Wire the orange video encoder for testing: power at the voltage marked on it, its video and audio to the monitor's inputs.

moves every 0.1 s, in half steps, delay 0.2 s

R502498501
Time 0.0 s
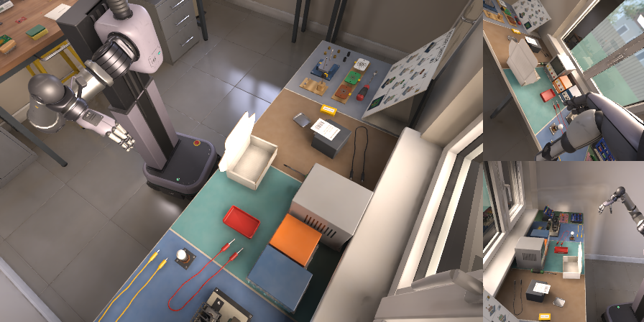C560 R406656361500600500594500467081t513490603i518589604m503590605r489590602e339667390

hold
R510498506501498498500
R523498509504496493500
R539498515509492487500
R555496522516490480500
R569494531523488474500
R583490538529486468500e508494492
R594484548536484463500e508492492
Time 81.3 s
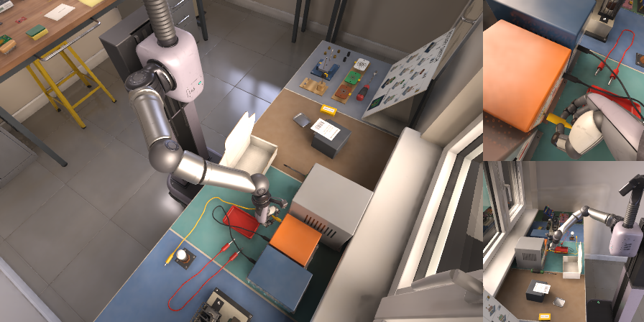C560 R523740329563577512443557441001t513528590i516547591m505537553r492536547e446653344

R515498494510530518500
hold
R511498495503510505500
hold
R509498494
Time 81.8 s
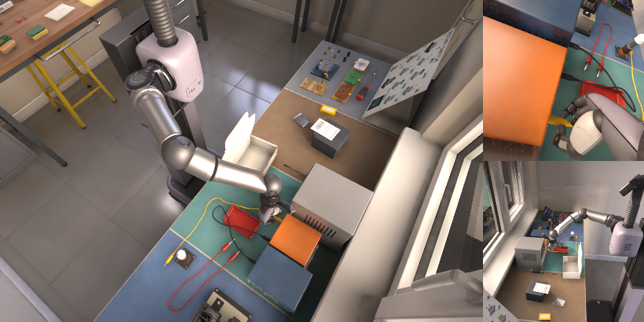C560 R524740329555583506426552457000t510529590i516546591m505537553r492536547e453655347

hold
R511500495501500498500t507520488i504481487
R511500493510498489500
R510500491522496480500
R510500491531496474500
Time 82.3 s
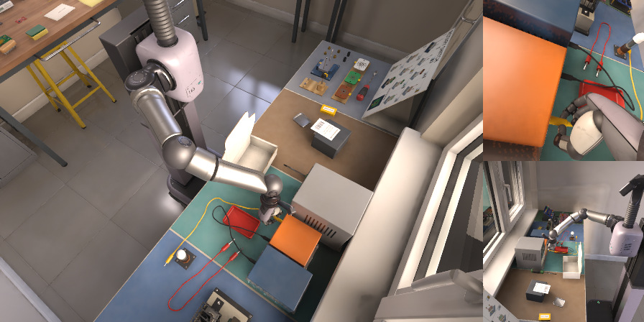C560 R524740329555583507426553458000t509530590i516546591m505537553r492536547e454655348

R512498491535498473500
R515498492537500473500
R515496492535500473500
R515496492526500479500
hold
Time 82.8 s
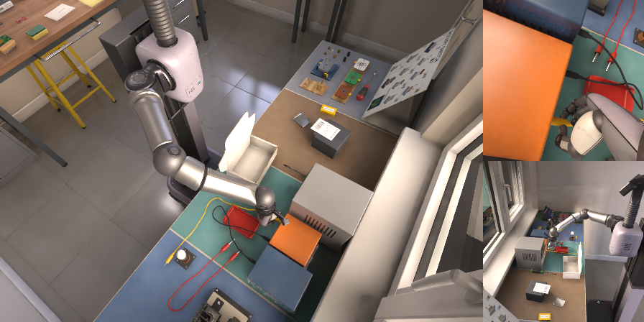C560 R525740329567570524436571470000t508530589i516546591m505537553r492536547e447659344

hold
hold
hold
R510496498487498505500
R511496495476496510500
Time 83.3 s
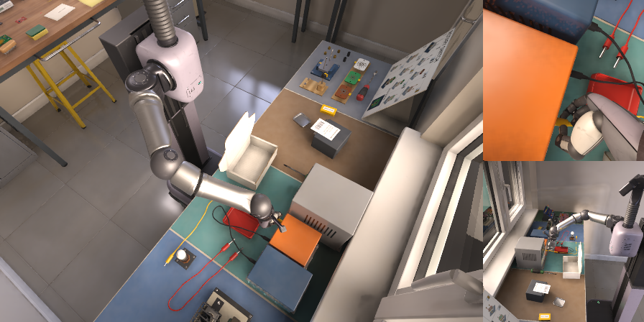C560 R525740328571563530441577477000t508530589i516546591m505537553r492536547e444662343

R511496495476496510500
hold
R511496495492498502500
hold
R511498495
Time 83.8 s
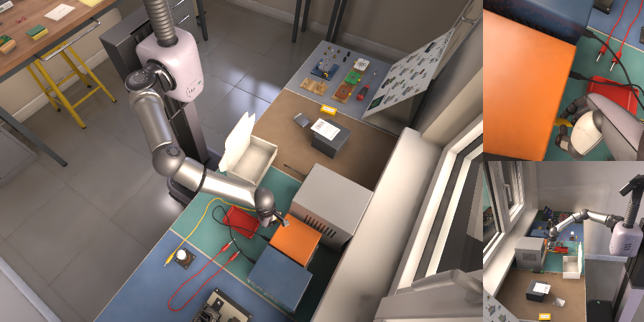C560 R525740328568570524438571468000t508530589i516546591m505537553r492536547e446660344

hold
R509498496493496498500t509517490i504482488
R506498499486488495500t508515492i503484490
R502498500478482493500t508514493i503485491
R499498502471476492500t508513493
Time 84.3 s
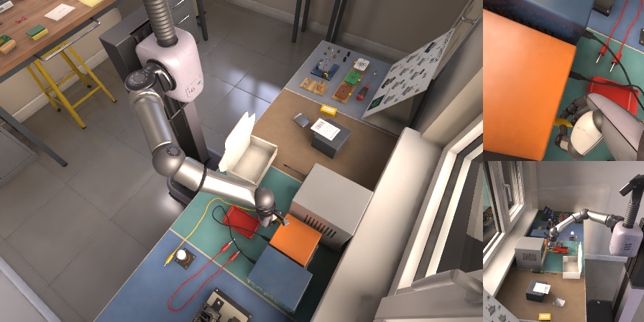C560 R525740328567570523438571466000t508530589i516546591m505537553r492536547e446659344

R497498503469474491500t507513494i503486492
R495498505469474489500
R495498505475480491500t505513493i503487492
R495498505486486493500t504513493
Rt503509496i502490495
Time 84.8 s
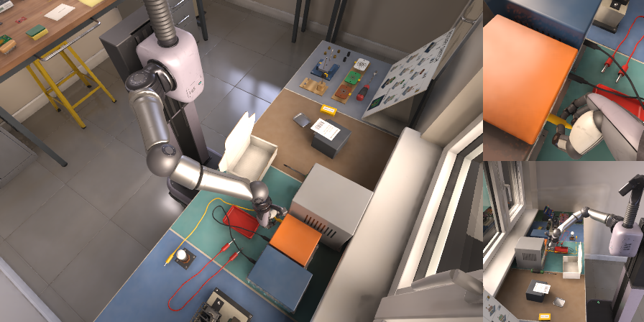C560 R525740328569570520451565442001t512528591i515546592m505537553r492536547e443655342

Rt501506497i501493497
R499498504
Rt501508497i502492496
Rt500506497i501494496
Rt500502499i500498499
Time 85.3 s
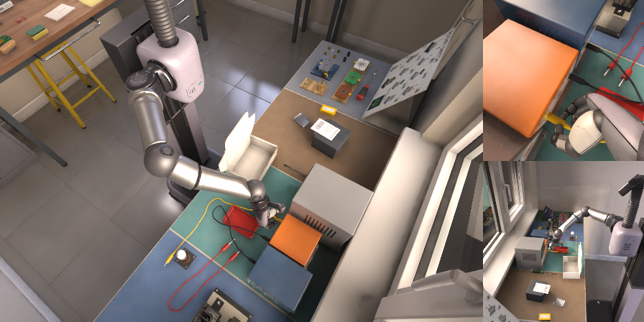C560 R524740329569569521454564439002t513528591i515547593m505537553r492536547e442655342

Rt500499500i499501500
Rt500498500i500502500
Rt500497500i500503500
Rt500496500i500504500
Rt500496500i499507499m500499504r500499504
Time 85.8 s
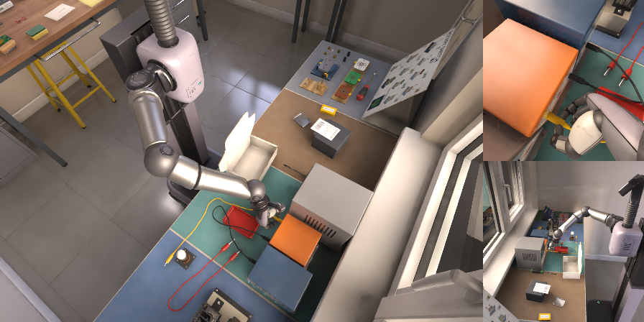C560 R524740329569569521454564439005t513526591i515549593m505537553r492536547e442655342

Rt501499500m500500505r500498505
Ri499503499m500500505r500498506
Rm500500505r500499505
R496494501500502502500m500500504
R484476500504510509500m500500503r500500502
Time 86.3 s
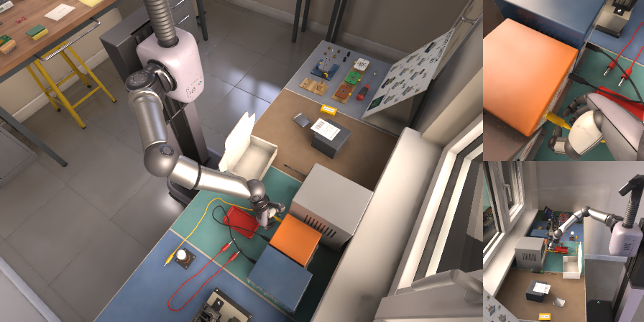C560 R524740329569569521454564439011t514523591i514556592m505537558r492534552e442655342

R468456497508518517500
R449436494512524524500
R435428493515528529500t500499500i500501500
R422426492518530531500
R414432492520530532500
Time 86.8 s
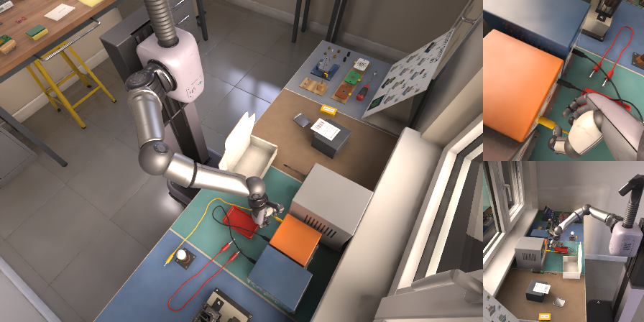C560 R519733328564575518442562447011t514523591i514556592m505537562r492534555e440651342

R405440492520530534500
R399448489521528536500
R392456487521528536500
R388462486523528536500
R385470482522528534500
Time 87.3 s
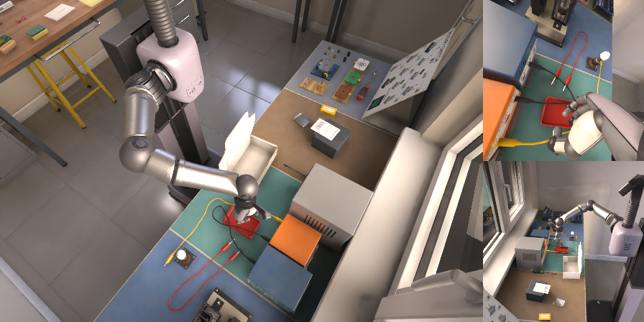C560 R500721325549585516420552469012t514522591i514557592m505537562r492534555e431644340

R382474479522528534500
R381480475522530532500
R380484473522532532500
R380490469520534530500
R379496465519536528500
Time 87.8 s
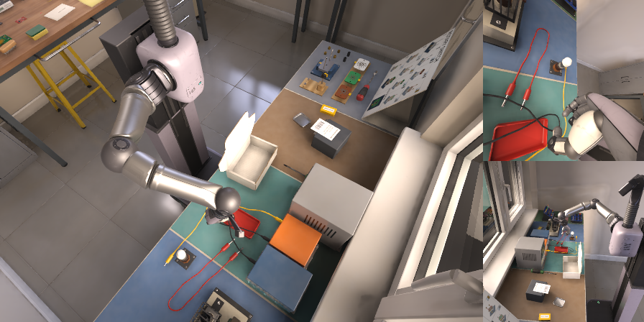C560 R474716319531592522406533496012t514522591i514557592m505537562r492534555e418643339

R377504459517538527500
R376512456514538525500
R377522451508540525500
R378530447504540524500
R384542443497540523500
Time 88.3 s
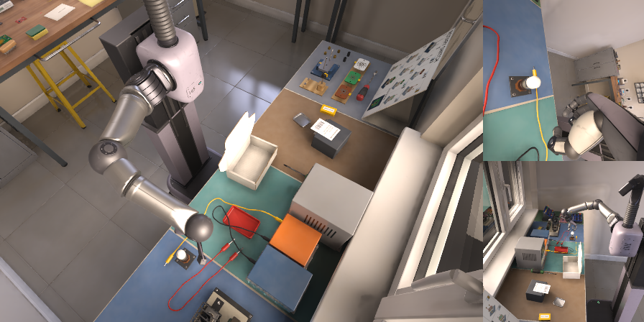C560 R452717312521594526404516521012t514522591i514557592m505537562r492534555e411646339

R391556442491536523500
R406572444484530520500
R424584448482520519500
R452586464483510516500
R476578479487502513500
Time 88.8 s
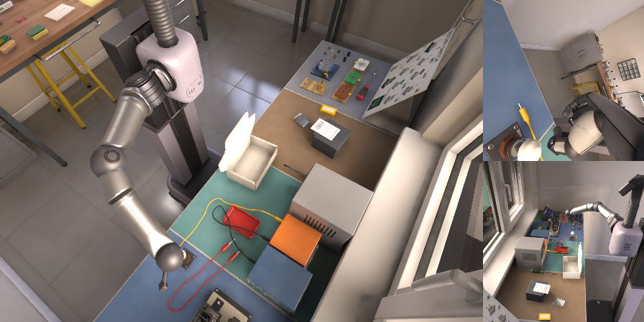C560 R430728300513597518411503545012t514522591i514557592m505537562r492534555e409651339

R494554491492498508500
hold
hold
hold
hold
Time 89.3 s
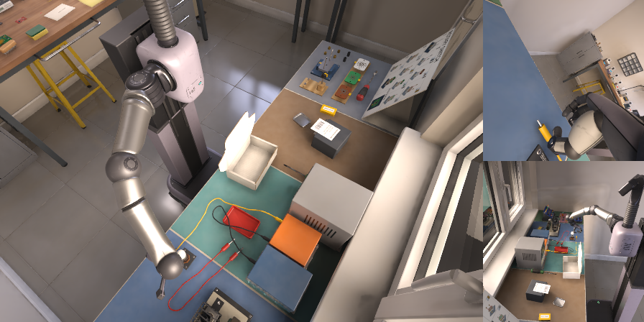C560 R425740295506599511411500546012t514522591i514557592m505537562r492534555e416658338

R505518505499502502500
R510536506499504502500
R510550506
R507552504500502500500
R503546503
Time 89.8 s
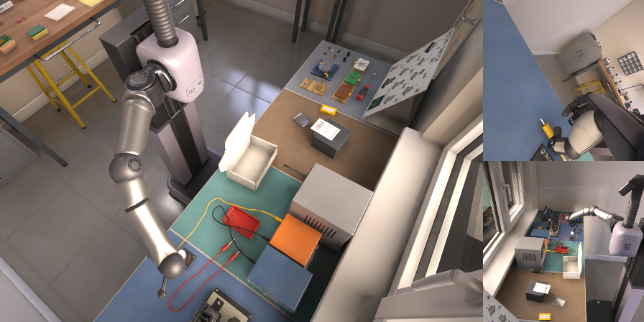C560 R426744296505599511412499547012t514522591i514557592m505537562r492534555e418660338

R501534504
R500520502
hold
R500502502
hold
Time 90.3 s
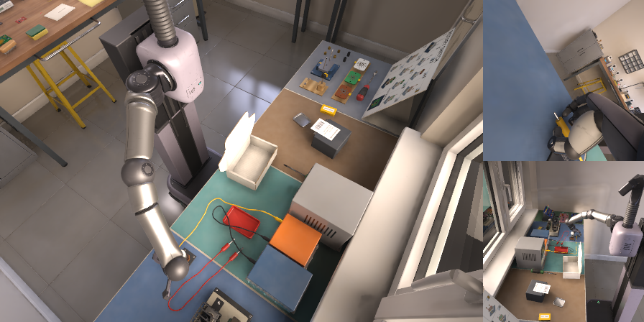C560 R426751296506599511412500548012t514522591i514557592m505537562r492534555e423667339

hold
Rt500505499i500496500
Ri500495500
hold
Rt500502500i500495500
hold
Rt500501500i500496500
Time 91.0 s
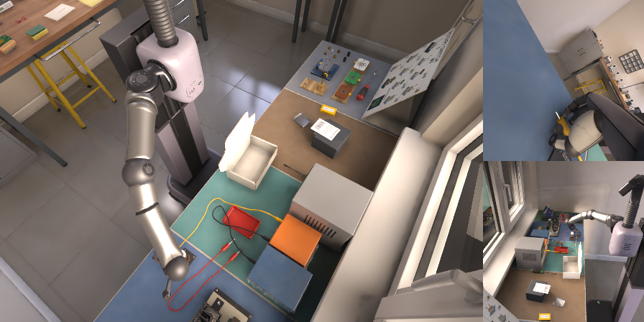C560 R426752296505599511412500548006t514526590i515553591m505537562r492534555e423667339

Rt500499500i500499500
Rt501503498i501497498m500500499r500500499
Rt501507496i501494496m500500497r500500497
Rt501508496i501493496
R499496502t501508497i501492497m500500497r500500498
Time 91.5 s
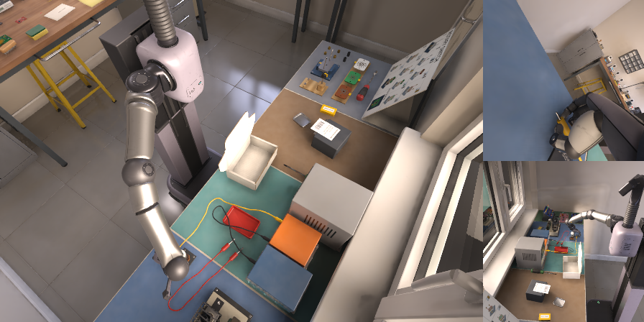C560 R426752296505599511412500548003t515527590i516549591m505537561r492534555e423667339

R490492509500494500500m500500497r500500498
R479488517500488500500t501508497r500500498
R471488523500480500500t501509496i502492496m500500497r500500498
R465492527500476500500i502491496r500500498
R469500526500478500500
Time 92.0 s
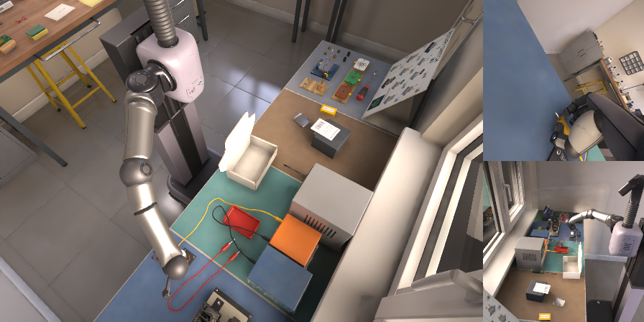C560 R425751297505599511410499544001t515528590i515548591m505537557r492534551e419663339

R475506523500482500500t501507497i500493497m500500499
R485506516500488500500t500502499i499498498
Rt500499500i499501500m500500501r500500501
Rt500498500i500502500
Rt500497500i500503500
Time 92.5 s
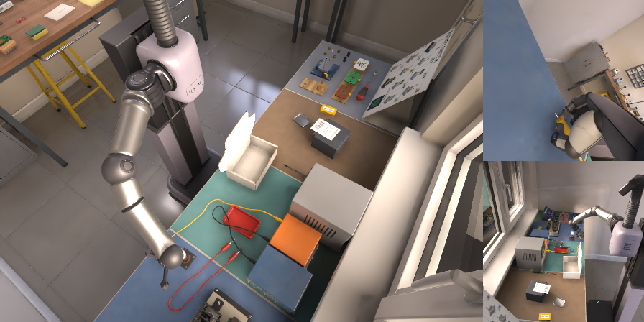C560 R419751301504599512406500533002t514528590i516548591m505537554r492534549e412660339

Rt500496500i500504499
Rt500495501i499507500m500500503r500500503
Rt500498500m500500505r500500504
Rm500500505r500500504
Ri499501500
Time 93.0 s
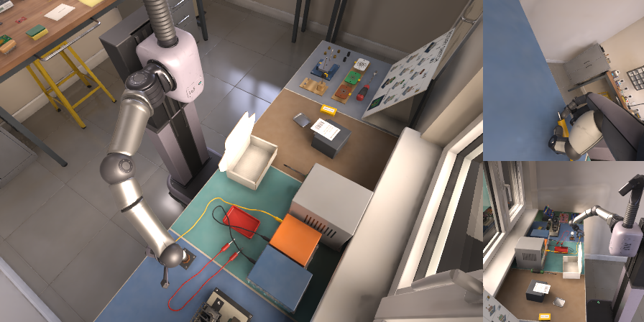C560 R419751301503599512405500532010t514523590i516553591m505537556r492534551e411660339

R500498502498500500500m500500502
R501496506487500505500r500500501
R500494510473498508500
R503492514462498513500
R504494516456498515500
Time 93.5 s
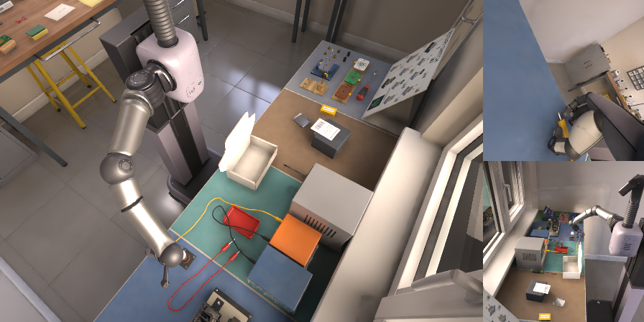C560 R419751301503599510405499532012t514522590i514557591m505537562r492534555e411659339

R506496517454498515500
R506498517454498515500e486492501
R506500517452498516500
R506502515454498515500
R504506516458498512500
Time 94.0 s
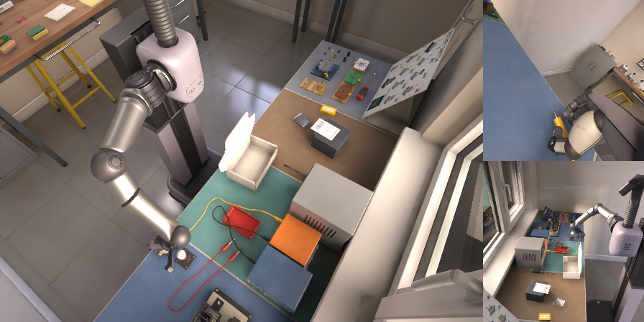C560 R419751303493598482405499531012t514522590i514557591m505537562r492534555e407656339

R503506512464498511500
R502506510
R501502506486500503500
hold
R500500502498500500500t500500501
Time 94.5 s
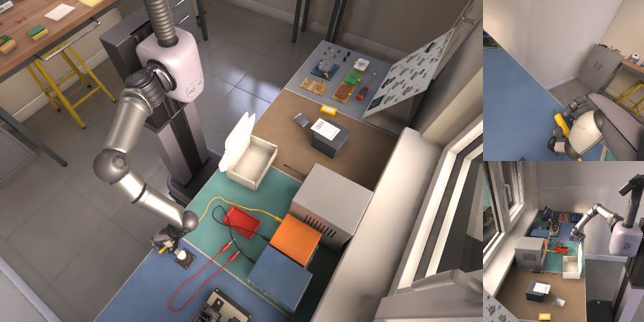C560 R420751304486589456404500529012t514522590i514557591m505537562r492534555e409656339

hold
Rt500499501
R502500501500506500500
R505500503500520500500
R507498504500534500500
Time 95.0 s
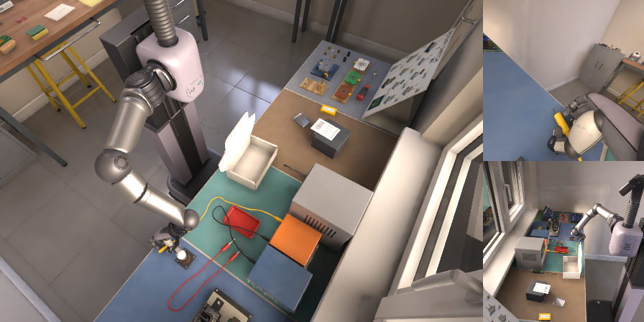C560 R420752305486587454404500529012t514522590i514557591m505537562r492534555e410656339

R510498506500544500500
R510498508500546500500
R512498507500546500500
R508498508500538500500
hold
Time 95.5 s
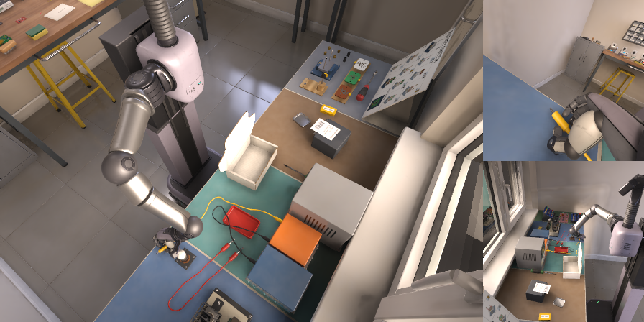C560 R421751306474587459416500554012t515522591i514557591m505537562r492534555e415658338

hold
hold
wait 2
Rt500505499i500495500
hold
Rt500504500i500495500
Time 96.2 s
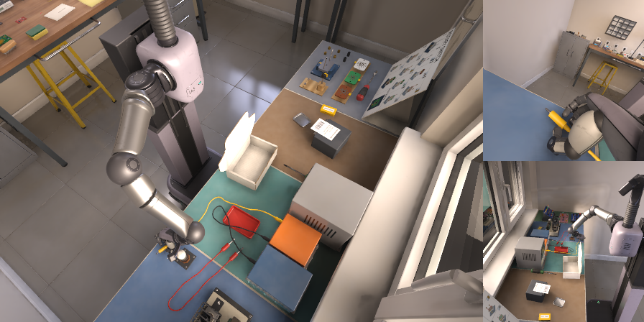C560 R421751306470587462422500563012t514522591i514557591m505537562r492534555e416659338

Rt500502500i501495500
Ri501495500
Rt500502500i501495500
Rt500500499i500498499
Rt501505497i501495496m500500498r500501498
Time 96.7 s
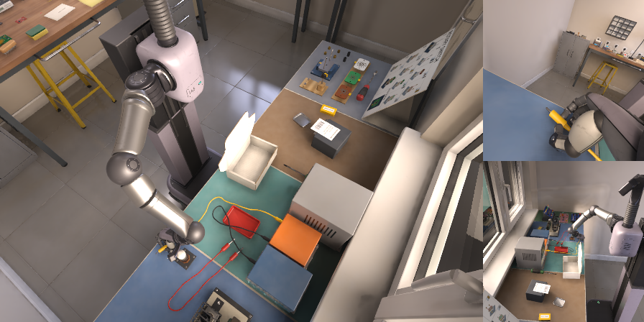C560 R421751306470587462422500563004t514526590i515550592m505537562r492534555e416659338

Rt501509495i501492494m500500497r500500497
Rt501510495
R500488502t502511496i502491496m500500497r500500498
R500468502r500500498
R500440502i502490495m500500497r500500498
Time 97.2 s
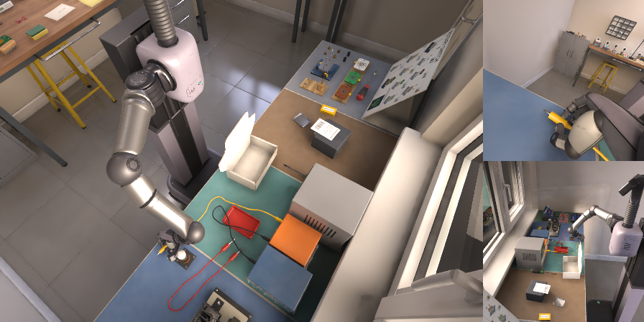C560 R421752306470587462422500563001t514528589i516547590m505537559r492534553e416659338

R503416503r500500498
R505398505500494500500i499489494m500500497r500500498
R511390510500486502500
R520388516500476502500m500500498r500501498
R532392523500468502500
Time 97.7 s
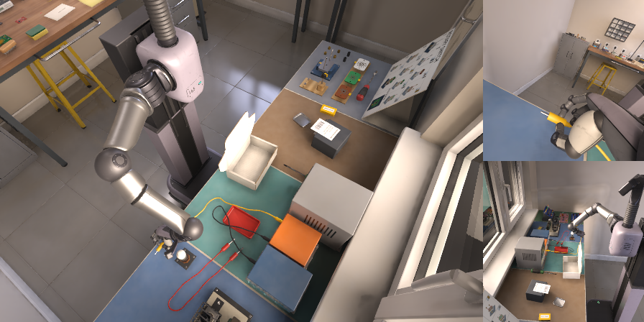C560 R422738306471588462421500561001t514529590i519547592m505537555r492534549e406652339

R542402531500468500500
R550418535500472500500i499490493m500501499r500501499
R544442531498480500500
R530466522
Rt503510495i502491495r500501499
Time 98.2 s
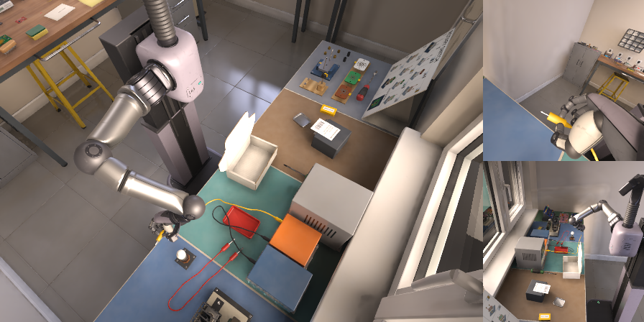C560 R428720311478588457411500546001t514529590i517547592m505537553r492535548e399648341

hold
hold
hold
hold
Ri501490493
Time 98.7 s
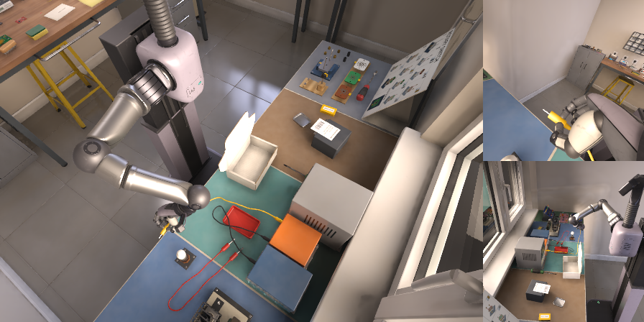C560 R432716313480587456409500542001t515528590i517547592m505538553r492536546e400647341

R502500501
hold
hold
hold
hold
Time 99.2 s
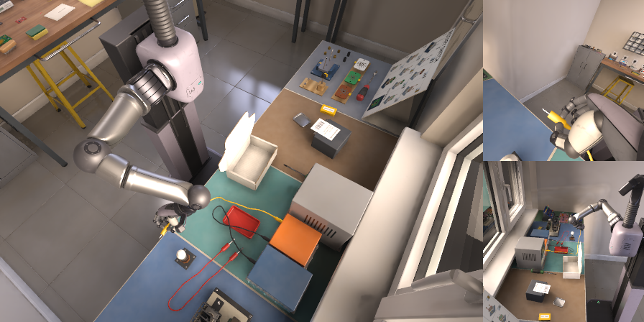C560 R432716313480587456409500542001t515528590i517547592m505538553r492536546e400647341

B500500504
B500500516
B500500533
B500500548
B500500560
B500500567
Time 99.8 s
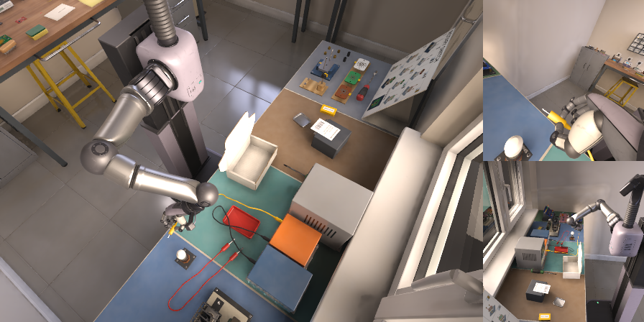C560 R441716314483587454407500536001t515528590i518547592m505538553r492536546e405647340

B500500570
B500500567
B500500559
B500500547
B500500532
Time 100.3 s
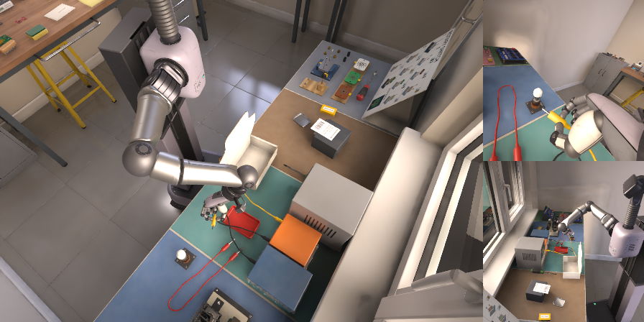C560 R476716322495587451401500511001t515528590i518547592m505538553r492536546e437647339

Rt503510495 B500500515
hold
hold
hold
hold
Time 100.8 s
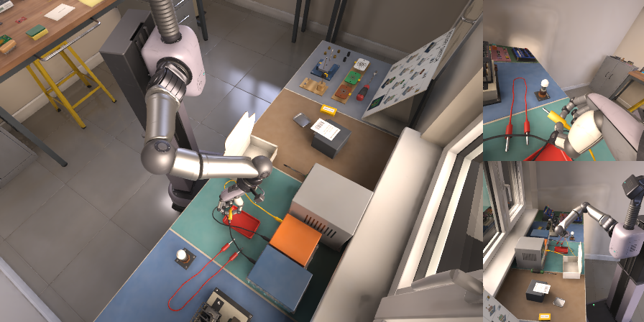C560 R483716325498587451400500505001t516528590i518547592m505538553r492536546e443647340

R523500517e530478507
R543502535500496498500e563468516
R568506554500488500500
R582510567502478500500
R582512569502468501500
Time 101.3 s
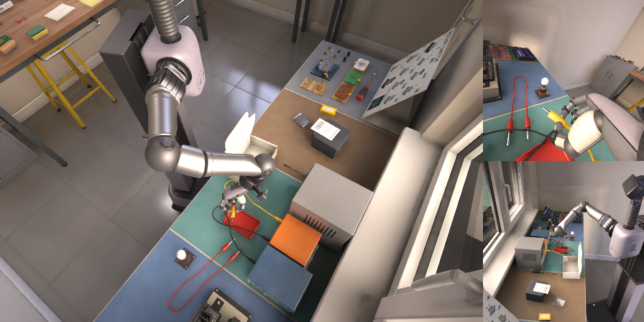C560 R488716329499587451400501503001t516528590i518547592m505538553r492536546e451643341

R575514566501460504500
R566514562499454506500
R561514557499452506500
R558516554499452506500
R556516552499452506500
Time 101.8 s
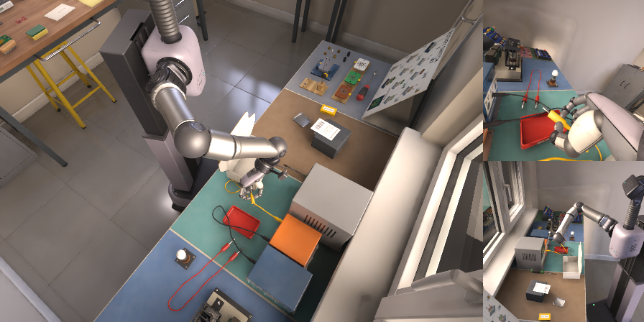C560 R503719341508587452402498480001t516528590i518547592m505538553r492536546e465640347

R554518553499452506500
R551518551498452509500
R551520551498454509500
R551520551498454509500
R552524553498454509500
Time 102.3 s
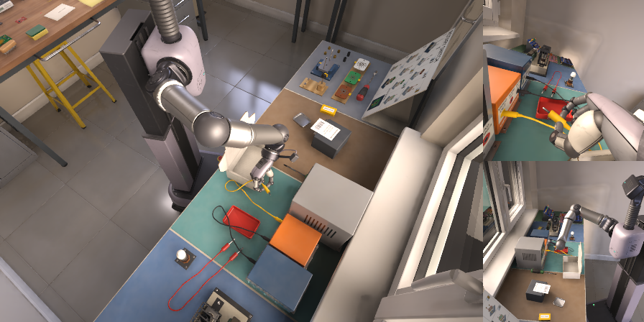C560 R514723351519588456414493449001t516528590i518547592m505538553r492536546e477639355

R552526555498452509500
R553530557498452509500
R558536560500454508500t503510496i500489493
R565546556501460506500
R573556548501466504500
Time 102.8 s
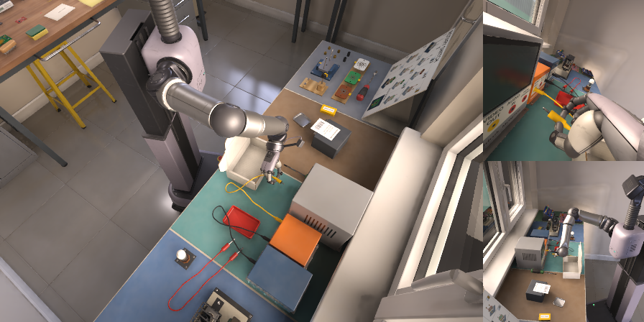C560 R526729363527589463438487422001t516528590i518547592m505538553r492536546e489642365

R572556526
R565550505500488498500
R544532494
hold
hold
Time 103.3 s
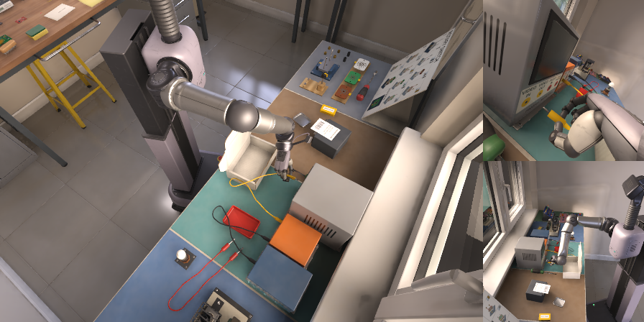C560 R539739368531589467451486414002t517528590i517547592m505538553r492536546e495649373

hold
R499498502
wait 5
R502496500506506509500
R507496496510512518500
R515496492513514520500
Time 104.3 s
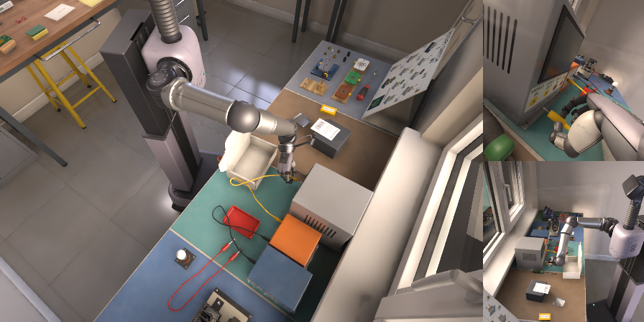C560 R540740368532589468451486414002t517528590i517547592m505538553r492536546e496651374

R518498490510512516500
R518498490
R516498490
R512498491
R511498493
